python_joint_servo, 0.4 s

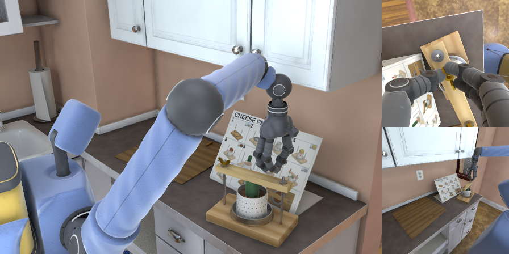R joints 161 29 -140 103 -75 54 -37, 659 -269 1166, 1 1 -100, -100 -1 -1, 5, tips 0 -11 176, 15 7 175, -15 26 179. Torso joints 444. Base. Camera -135 -1251 1826, 42 82 -39, 88 -46 -3
arm.servo_j([2.815, 0.510, -2.446, 1.800, -1.311, 0.948, -0.642])
arm.gripper.move(0.005)
arm.move_thumb(0.000, -0.011, 0.176)
arm.move_index(0.015, 0.007, 0.175)
arm.move_middle(-0.015, 0.026, 0.179)
torso.move(0.444)
base.move(0.000, 0.000, 0.000)

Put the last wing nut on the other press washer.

arm.servo_j([2.796, 0.545, -2.460, 1.773, -1.304, 0.902, -0.598])
arm.gripper.move(0.000)
arm.move_thumb(0.000, -0.007, 0.174)
arm.move_index(0.015, 0.002, 0.173)
arm.move_middle(-0.015, 0.024, 0.179)
